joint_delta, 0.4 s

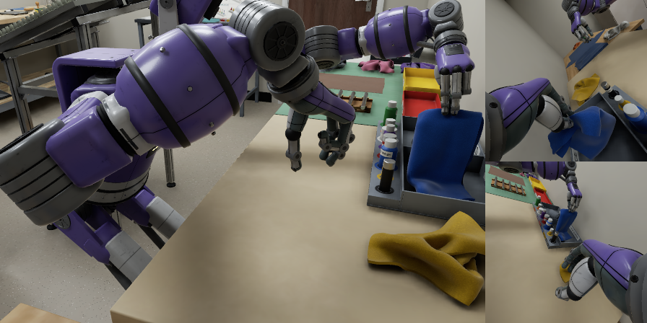R joints 126 72 -62 110 108 -81 -1, 465 -238 193, -6 7 -100, 70 71 0, 40, tips 15 19 125, 24 74 125, 6 74 125, -10 40 66. L joints 128 21 -59 32 113 -87 -76, 689 120 183, 19 -26 -95, -2 96 -27, 2, tips 14 -33 125, 23 -49 125, 6 -51 126, -10 -43 55. Torso joints 303. Base. Camera 544 -778 455, -30 84 -45, 94 33 0

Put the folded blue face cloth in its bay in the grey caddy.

R500500500500500500500501t500500500i500500500m500501500r500500500 L485510501488491491473498t505467487i496515493m499516491r500500500
